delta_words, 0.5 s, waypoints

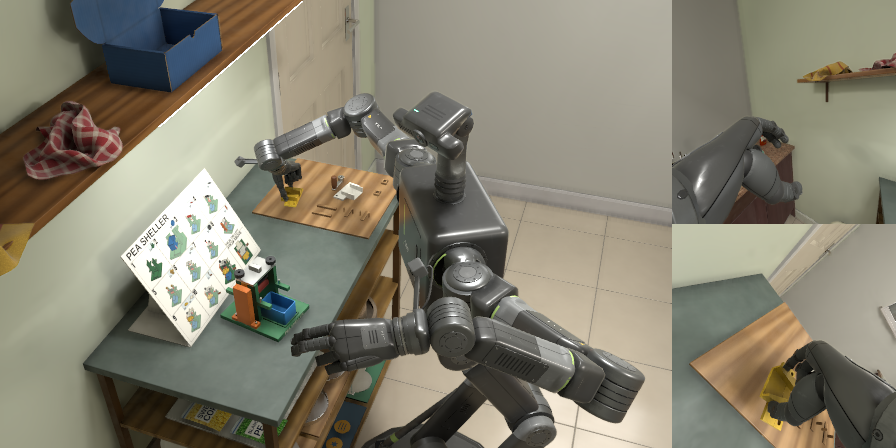R -195 1300 1938, 17 98 -3, 20 0 98, 31, tips 15 15 124, 15 77 126, 6 45 63, -10 41 57, -22 41 51. L -61 874 850, -67 66 35, 73 50 47, 61, tips 15 -8 124, 24 -85 125, 6 -85 125, -10 -40 66, -21 -39 59. Base. Camera 1382, -2 59 80, 100 3 0

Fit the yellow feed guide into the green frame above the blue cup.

R right 4 up 80 near 56 ccw 26 close 15t501516498i501484497m500500500r500502499l501499500 L right 1 near 1 open 1t500500500i500500500m500500500r500500500l500500500 B500500500
